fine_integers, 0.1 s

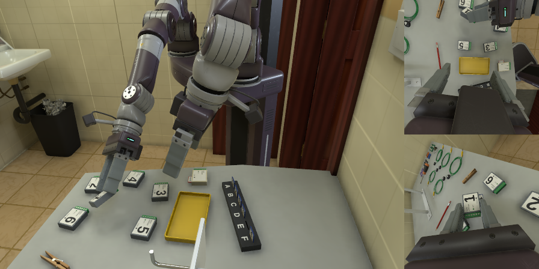R 536 330 75, 60 52 -61, 20 -84 -51, 39. L 404 454 182, 27 -23 -93, -75 -65 -6, 94. Camera 595 857 487, -43 -74 -51, -85 52 -3
53610,33035,7453,-23964,-106,-9037,3923,40373,45373,18221,27201,-12567,5319,9381

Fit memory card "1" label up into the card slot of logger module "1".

53543,33251,7425,-24740,-3299,-10894,48,40393,45376,18232,27206,-12566,5323,9381
